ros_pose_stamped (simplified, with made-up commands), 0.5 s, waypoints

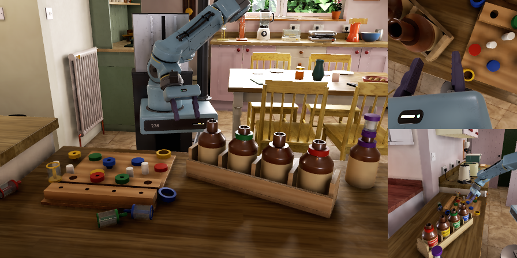R 556 15 172, 55 14 -82, 24 -97 0, 52. Base. Camera 1453 -63 464, -93 13 -35, 13 99 1
pose: {position: {x: 0.5564, y: 0.0155, z: 0.1715}, orientation: {x: -0.948, y: -0.115, z: -0.296, w: 0.036}}
gripper: {position: 0.0522}
base: {forward: 0.0000, left: 0.0000, turn_left: 0.000}

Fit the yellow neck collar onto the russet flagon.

pose: {position: {x: 0.4840, y: -0.0526, z: 0.0604}, orientation: {x: -0.949, y: -0.106, z: -0.295, w: 0.034}}
base: {forward: -0.0001, left: 0.0000, turn_left: 0.000}
